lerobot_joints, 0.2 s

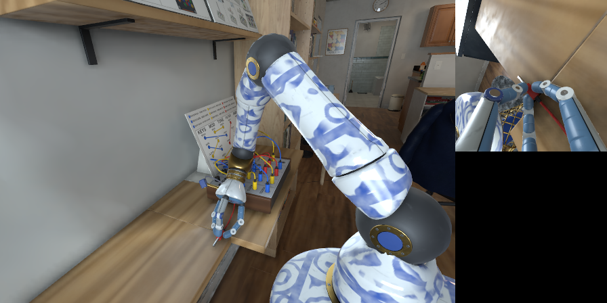R joints 12 42 -19 111 49 72 16, 415 -22 14, -11 70 -70, 12 -69 -71, 12, tips 0 -15 147, 13 2 146, -14 2 145. Torso joints 523. Base. Camera 120 356 459, 53 -76 -39, -83 -56 -4
{"j1.pos": 12.2, "j2.pos": 41.8, "j3.pos": -18.6, "j4.pos": 111.3, "j5.pos": 48.7, "j6.pos": 72.5, "j7.pos": 16.3, "grip.pos": 8, "thumb_x.pos": 0.0, "thumb_y.pos": -14.9, "thumb_z.pos": 146.8, "index_x.pos": 12.6, "index_y.pos": 2.5, "index_z.pos": 145.6, "middle_x.pos": -13.9, "middle_y.pos": 2.3, "middle_z.pos": 145.3, "t1.pos": 523.2, "forward.pos": 0.0, "left.pos": 0.0, "turn_left.pos": 0.0}

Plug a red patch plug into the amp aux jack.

{"j1.pos": 12.1, "j2.pos": 41.6, "j3.pos": -18.6, "j4.pos": 111.6, "j5.pos": 48.8, "j6.pos": 72.2, "j7.pos": 16.4, "grip.pos": 0, "thumb_x.pos": 0.0, "thumb_y.pos": -11.4, "thumb_z.pos": 145.2, "index_x.pos": 8.2, "index_y.pos": 4.4, "index_z.pos": 145.1, "middle_x.pos": -10.8, "middle_y.pos": 6.2, "middle_z.pos": 144.9, "t1.pos": 522.9, "forward.pos": 0.1, "left.pos": 0.0, "turn_left.pos": 0.0}
